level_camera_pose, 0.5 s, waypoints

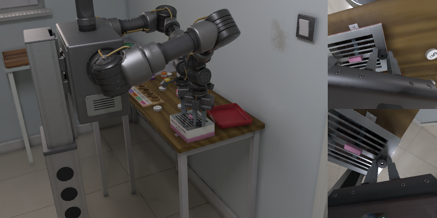R 109 736 1395, 0 100 -1, 91 0 -41, 24. L 49 735 1522, -1 100 0, 1 0 100, 23. Base. Camera 1592, -2 43 90, 100 5 0
R527684599500600499591500459024 L512684631499600500501500600023 B500500500

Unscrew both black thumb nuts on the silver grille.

R527684599500600500591500459035 L512684631499600500501500600034
